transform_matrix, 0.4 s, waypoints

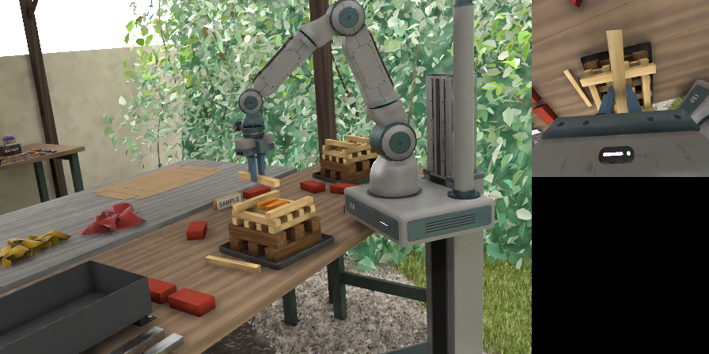R 460 -91 210, -1 0 -100, -93 -36 1, 19. Base. Camera 878 1402 585, -28 -93 -24, -95 30 -9
matrix: 0.357 -0.934 -0.006 0.460 -0.934 -0.357 -0.003 -0.091 0.000 0.006 -1.000 0.210; gripper: 0.019
base: 0.000 0.000 0.000

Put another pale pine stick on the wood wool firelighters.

matrix: 0.456 -0.890 0.000 0.485 -0.890 -0.456 0.002 -0.018 -0.002 -0.001 -1.000 0.202; gripper: 0.012
